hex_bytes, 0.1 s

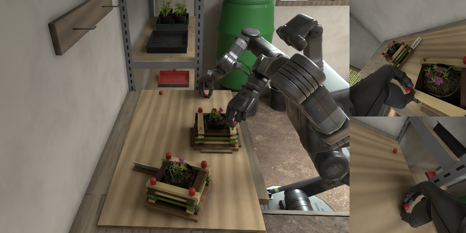R 145 682 1283, 0 100 -1, -68 1 74, 19, tips 15 29 124, 24 64 125, 6 63 125, -10 40 66, -22 39 60. L 205 579 874, -6 100 4, 74 2 68, 9, tips 15 -34 124, 24 -56 125, 6 -59 125, -10 -43 56, -22 -41 51. Base. Camera 709, -1 53 85, 100 2 0

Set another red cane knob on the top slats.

800800800800800800DDC8008008008007F08008007EC8008008008008008008007FF803833800800800FFF800800800800800800800800800800800800800800800800800800
